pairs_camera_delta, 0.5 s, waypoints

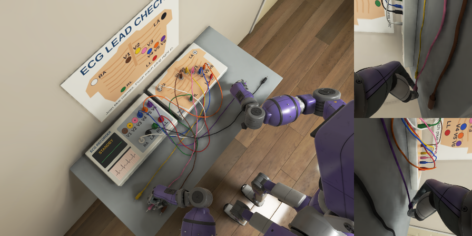R 298 -145 1107, 45 -46 76, -79 -60 10, 1, tips 14 35 125, 16 57 126, 6 45 64, -10 43 57. L -98 343 963, -57 71 42, 73 67 -13, 1, tips 14 -35 125, 16 -57 126, 6 -45 64, -10 -43 57. Base. Camera 1054, -1 -29 -96

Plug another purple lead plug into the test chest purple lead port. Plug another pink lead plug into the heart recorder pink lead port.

R: position x=-30 y=-39 z=-52 rotation rx=-15.9 ry=-10.5 rz=+2.4 grip=-1 thumb thumb_x=+1 thumb_y=+10 thumb_z=-3 index index_x=+1 index_y=-9 index_z=-3 middle middle_x=+0 middle_y=+0 middle_z=-1 ring ring_x=+0 ring_y=+0 ring_z=-1 | L: position x=-17 y=-82 z=-46 rotation rx=+14.1 ry=+12.8 rz=-4.0 grip=-1 thumb thumb_x=+2 thumb_y=-9 thumb_z=-2 index index_x=+2 index_y=+10 index_z=-3 middle middle_x=+0 middle_y=+0 middle_z=-1 ring ring_x=+0 ring_y=-1 ring_z=-1 | base forward=-1 left=+0 turn_left=+0.0
